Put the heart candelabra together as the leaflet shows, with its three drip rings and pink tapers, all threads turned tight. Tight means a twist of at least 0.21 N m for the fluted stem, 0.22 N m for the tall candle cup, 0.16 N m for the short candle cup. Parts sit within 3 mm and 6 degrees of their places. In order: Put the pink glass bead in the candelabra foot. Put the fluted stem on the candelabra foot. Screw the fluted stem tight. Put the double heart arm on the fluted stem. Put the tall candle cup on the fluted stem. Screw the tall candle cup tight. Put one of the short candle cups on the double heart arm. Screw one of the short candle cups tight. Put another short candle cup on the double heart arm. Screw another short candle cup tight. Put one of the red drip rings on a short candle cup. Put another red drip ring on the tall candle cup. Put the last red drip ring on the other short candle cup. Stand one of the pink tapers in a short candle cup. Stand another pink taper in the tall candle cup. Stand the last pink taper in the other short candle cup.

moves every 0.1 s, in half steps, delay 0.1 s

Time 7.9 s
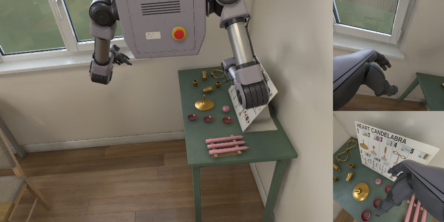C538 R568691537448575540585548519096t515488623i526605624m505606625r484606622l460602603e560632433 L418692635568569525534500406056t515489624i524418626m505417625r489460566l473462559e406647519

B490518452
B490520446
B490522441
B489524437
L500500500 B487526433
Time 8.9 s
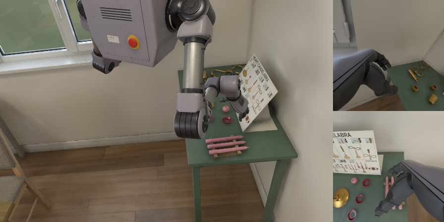C538 R556691490472575559585548478096t515488623i526605624m505606625r484606622l460602603e504632401 L467692645572569491488500401056t515489624i524418626m505417625r489460566l473462559e404647547

B486532417
B486532415
B485533413
B484533415
B485533415
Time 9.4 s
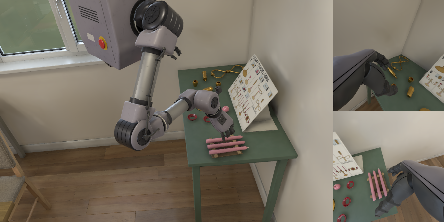C538 R536691463492575565574548453096t515488623i526605624m505606625r484606622l460602603e460632396 L501693639565569469457500410056t515489624i524418626m505417625r489460566l473462559e409647565

B485532414
B485533412
B485533414
B485531418
B485531418
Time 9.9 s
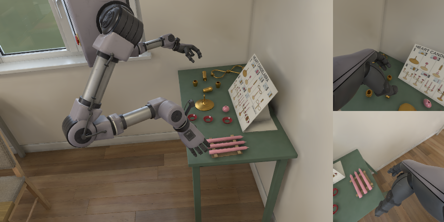C538 R509691444513575564555549432096t515488623i526605624m505606625r484606622l460602603e415632404 L530693622552569450431500428056t515489624i524418626m505417625r489460566l473462559e420647581

B486531420
R501502502 B486529424
B487528427
B487526431
B488525434
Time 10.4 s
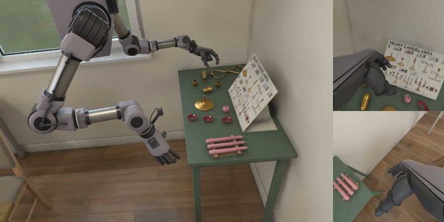C538 R480691435531575558533548419096t515488623i526605624m505606625r484606622l460602603e378632425 L552693599536569437413500450056t515489624i524418626m505417625r489460566l473462559e435647591

B489523438
B490521443
B490520447
B490518452
B492516457
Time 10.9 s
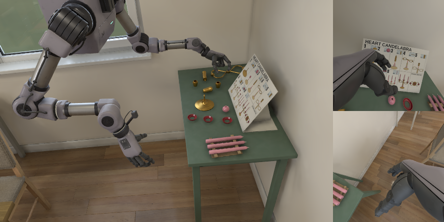C538 R458691434543575550515548414096t515488623i526605624m505606625r484606622l460602603e354632447 L563692579521569431404500471056t515489624i524418626m505417625r489460566l473462559e448647597

B493514461
B494512467
B494510474
B495508479
B497506485
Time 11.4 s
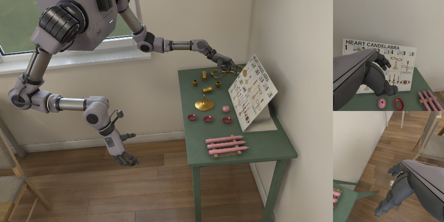C538 R445691436549575544504548413096t515488623i526605624m505606625r484606622l460602603e343632463 L567692566513569429401500483056t515489624i524418626m505417625r489460566l473462559e456647598

B499503491
hold
hold
hold
hold
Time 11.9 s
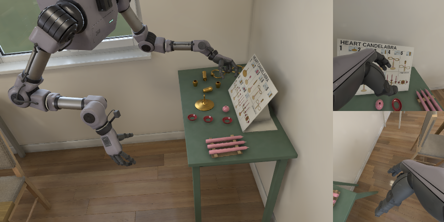C538 R442691436550576543502548412096t515488623i526605624m505606625r484606622l460602603e341632466 L568692563511569429401500485056t515489624i524418626m505417625r489460566l473462559e458647598

R500504500 L500504500
R500512500e500512500 L500512500e500512500
R500522500e500524500 L500522500e500524500
R500532500e499534498 L500532500e498536501
R500542500e500542500 L500542500e500542500
R500550500e502546503 L500552500e501544497
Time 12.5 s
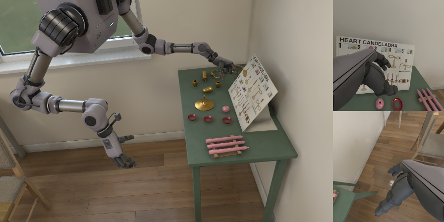C538 R442696436550576543502548412096t515488623i526605624m505606625r484606622l460602603e341637466 L568697564511569429401500485056t515489624i524418626m505417625r489460566l473462559e458651598

R500552500e502544503 L500554500e502542496
R500548500e501542502 L500548500e501542497
R500542500e500542500 L500540500e500542500
R500544500e500544500 L500542500e500544500
R500542500e500542500 L500542500e500542500
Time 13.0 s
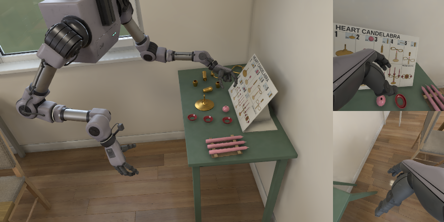C538 R442709436550575543502548412096t515488623i526605624m505606625r484606622l460602603e342648467 L568710563511569429401500485056t515489624i524418626m505417625r489460566l473462559e458663598

R500540500e500540500 L500540500e500542500
R500540500e500540500 L500540500e500540500
R500538500e500540500 L500540500e498540501
R500540500e500542500 L500542500e500542500
R500540500e500542500 L500540500e500542500
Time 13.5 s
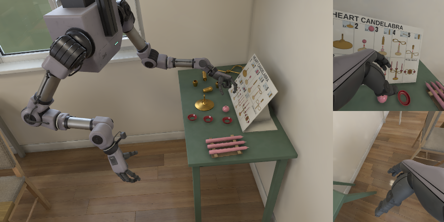C538 R442720436550576543502548412096t515488623i526605624m505606625r484606622l460602603e342660467 L568721564511569429401500485056t515489624i524418626m505417625r489460566l473462559e458674598

R500540500e500540500 L500540500e498542501
R500542500e500542500 L500542500e500542500
R500540500e500540500 L500540500e500542500
R500542500e500542500 L500540500e500542500
R500542500e500542500 L500542500e500542500
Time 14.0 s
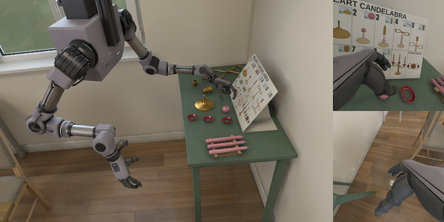C538 R442731436550576543502548412096t515488623i526605624m505606625r484606622l460602603e342671467 L568732563511569429401500485056t515489624i524418626m505417625r489460566l473462559e458685598

R500538500e499540498 L500538500e498542501
R500528500e497538495 L500528500e498542504
R500518500e498526497 L500518500e498528504
hold
hold
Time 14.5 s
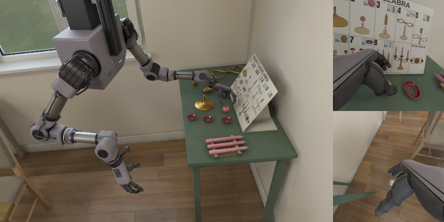C538 R442739436550576543502548412096t515488623i526605624m505606625r484606622l460602603e341681466 L568741563511569429401500485056t515489624i524418626m505417625r489460566l473462559e458695598

hold
hold
hold
L497502507500498500500
L493502514
L487502520500496500500
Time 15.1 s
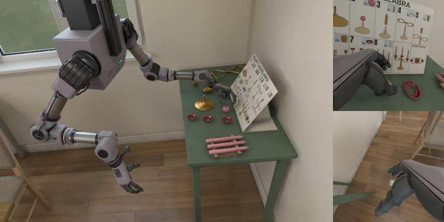C538 R443740436550576543502548412096t515488623i526605624m505606625r484606622l460602603e341681466 L568741564511569429401500485056t515489624i524418626m505417625r489460566l473462559e457695599

L487500523501496502500
L490500521501496502500
L492500517500496500500
hold
hold
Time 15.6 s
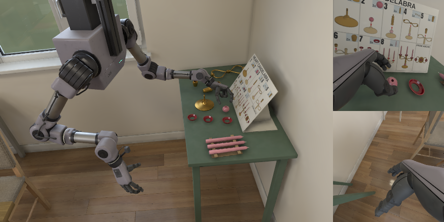C538 R443740436550575543502548413096t515488623i526605624m505606625r484606622l460602603e341681466 L565741569514570429402500481056t515489624i524418626m505417625r489460566l473462559e454695603

hold
hold
L502514496
L503528491
L503536483
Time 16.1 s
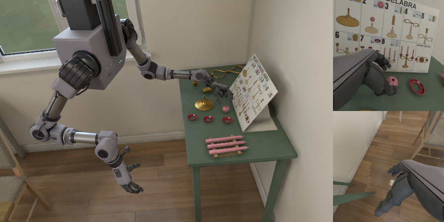C538 R442740436550576543502548413096t515488623i526605624m505606625r484606622l460602603e341681466 L565742569514570429402500481056t515489624i524418626m505417625r489460566l473462559e454695603

L503540483
L503534486
L501524490
L501514494
hold
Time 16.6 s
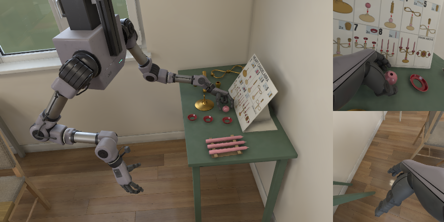C538 R443740436550576543502548412096t515488623i526605624m505606625r484606622l460602603e341681467 L566751566514569429402500481056t515489624i524418626m505417625r489460566l473462559e456696597

L500500500
hold
Lt500498500i500501500m500502500
Lt500495500i500504500m500505500
Lm500505500
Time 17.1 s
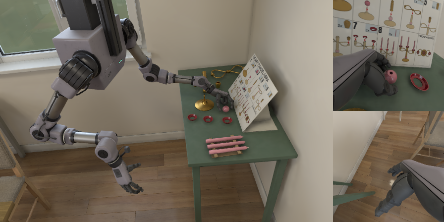C538 R442740436550576543502548412096t515488623i526605624m505606625r484606622l460602603e341681466 L566752565514569429402500481055t515488624i524418626m505418625r489460566l473462559e457696596

Lt500495500i500505500m500505500
Lt500496500i499505500m500505500
Lt500496500i499506500m500505500
Lt500496500i499506500m500505500
Lt500496500i499506500m500505500
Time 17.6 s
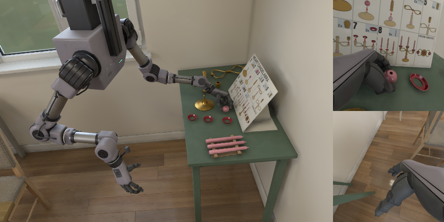C538 R442740436550576543502548412096t515488623i526605624m505606625r484606622l460602603e341681466 L566752565514569429402500481040t515481624i523427626m505427625r489460566l473462559e457696596

Lt500501500i499507500m500505500
Lt500497499i500503499m500502499
Lt501490498i500504498m500503498r500500498l500500499
Lt501483497i500505498m500504498r500500497l500500497
L500498500
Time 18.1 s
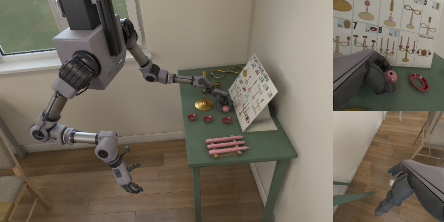C538 R442740436550576543502548412096t515488623i526605624m505606625r484606622l460602603e341681466 L566752565514569429402500481036t515480624i523430625m505429625r489460565l473462558e457696596

L501482502i499507499m500506499r500500497l500500498
L501466502500498500500m500507498r500500497l500500498
L495456503501494502500i499508498l500500498
L489452505503488505500r500500497l500500498
L485458510503480505500
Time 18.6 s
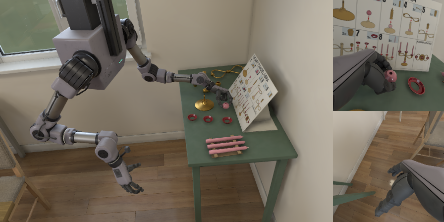C538 R443740436550575543502548413096t515488623i526605624m505606625r484606622l460602603e341681466 L565744566515570430403499478035t515479624i523430625m505429625r489460561l473462555e454696598

L483470514503472505500t502486497r500499497l500499498
L478478517502468503500
L474480519503466501500
L468478521503466501500r500499499l500499499
L465476523501464502500
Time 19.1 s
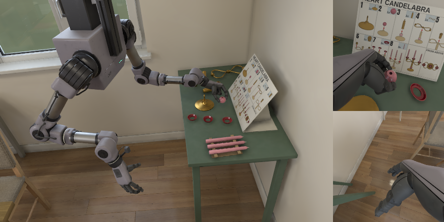C538 R442740436550576543502548412096t515488623i526605624m505606625r484606622l460602603e341681466 L560737571531573439412497452034t515479624i523430625m505429625r488459557l473461552e443699597

L461476524501464502500
L459476525502464499500r500499499l500499499
L456476524502464499500
L454478525501462497500
L455482523499464496500
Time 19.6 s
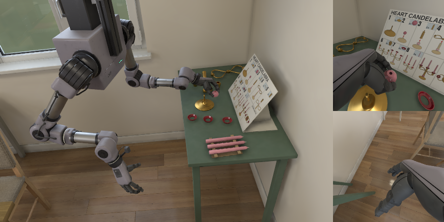C538 R442740436550576543502548412096t515488623i526605624m505606625r484606622l460602603e341681466 L550730578549574454433498426034t515479624i523430625m505429625r488457556l472460551e429701594

L452488522499464496500
L450494519498464494500
L451500513498464494500
L458504509499470496500
L470504505498480497500
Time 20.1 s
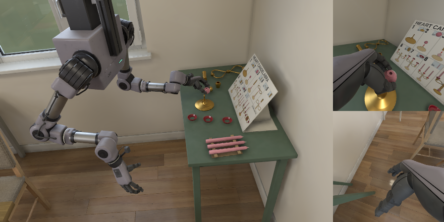C538 R442740436550576543502548412096t515488623i526605624m505606625r484606622l460602603e341681467 L537727584565570472461500408034t515479624i523430625m505429625r488457556l472460551e417701587

L485502503499490498500
L496500501
hold
L500500500500500500500
hold
L500502500
L500506500499500503500
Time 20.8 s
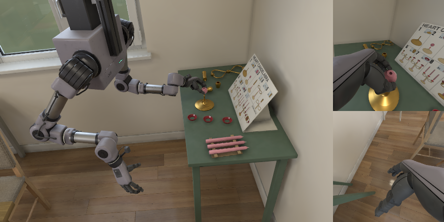C538 R442740436550576543502548412096t515488623i526605624m505606625r484606622l460602603e341681466 L534727584568569476467500405034t515479624i523430625m505429625r488457556l472460551e413701584

L502508499501500504500
L502510499502500506500
L502510499502500506500
L501510502501500504500
L501512502
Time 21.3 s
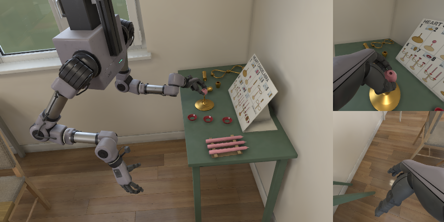C538 R442740436550576543502548412096t515488623i526605624m505606625r484606622l460602603e341681466 L535730584565572477467499405034t515479624i523430625m505429625r488457556l472460551e415701583

L500512500
L500510500
L500510500
L500512500
L500512500
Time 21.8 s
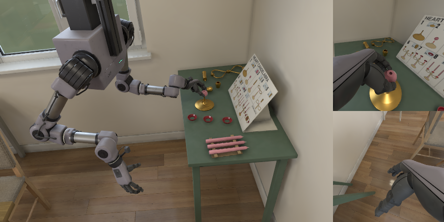C538 R442740436550576543502548412096t515488623i526605624m505606625r484606622l460602603e341681466 L535733584565573477467499405034t515479624i523430625m505429625r488457556l472460551e415701583

L500512500
L500512500
L500510500
L500510500
L500512500
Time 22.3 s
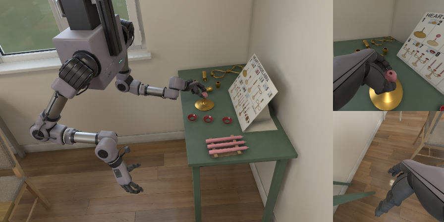C538 R442740436550576543502548412096t515488623i526605624m505606625r484606622l460602603e341681466 L535736584565573477467499405034t515479624i523430625m505429625r488457556l472460551e415701583

L500512500
L501510502
L501510502
L500512500
L500512500
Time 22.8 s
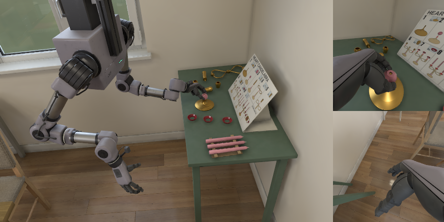C538 R442740436550576543502548412096t515488623i526605624m505606625r484606622l460602603e341681466 L535739584565573477467499405034t515479624i523430625m505429625r488457556l472460551e415701584

L500512500
L500512500
L500510500
hold
hold
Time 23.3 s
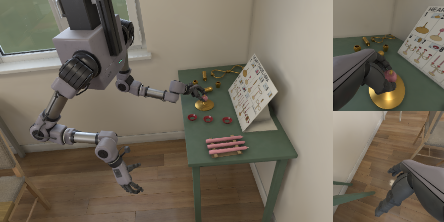C538 R442740436550576543502548412096t515488623i526605624m505606625r484606622l460602603e341681466 L535742584565573477467499405034t515479624i523430625m505429625r488457556l472460551e415701584

Lt502487497i500506499m500506498
Lt501494499i500503499m500503499
Lt499500500i500499500m500499500
Lt500501500
Lm500499500
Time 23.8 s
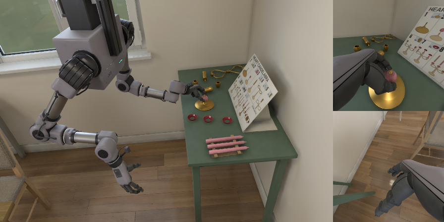C538 R442740436550576543502548412096t515488623i526605624m505606625r484606622l460602603e341681466 L535742584565573477467499405038t515481624i523429625m505428625r488457556l472460551e415701584

Lt500501500i500499500m500499500
Lt500502500i500498500m500498500
Lt500505500i501493500m500494500r500501502l500501501
Lt500506500i501492500m500493500r500501505l500501504
Lt500504500r500503506l501502505
Lr500502506l501502506
Lm500499500r500501505l500501504
